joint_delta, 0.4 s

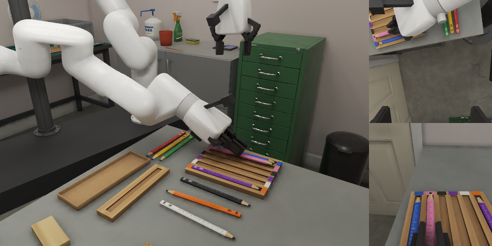R joints 103 80 -65 89 36 5 44, 545 250 47, 86 22 -47, 25 -97 0, 11. L joints -39 -32 16 133 20 75 -120, 400 405 246, 13 -14 -98, -99 -1 -13, 89. Camera 929 -317 432, -64 63 -43, 70 71 0

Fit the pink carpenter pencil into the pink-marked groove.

R499505502498501498503496
